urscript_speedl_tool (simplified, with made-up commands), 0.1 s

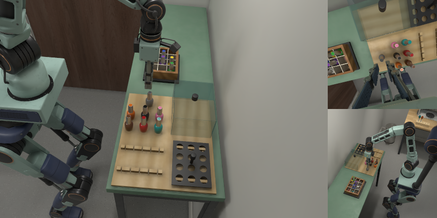R -10 637 682, -1 100 0, -5 0 -100, 27. Camera 779, 5 76 65, 100 -7 0

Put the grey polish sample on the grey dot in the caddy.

speedl(in_tool([0.010, -0.002, 0.003, 0.00, 0.00, 0.00]), a=5)
rq_move(204)
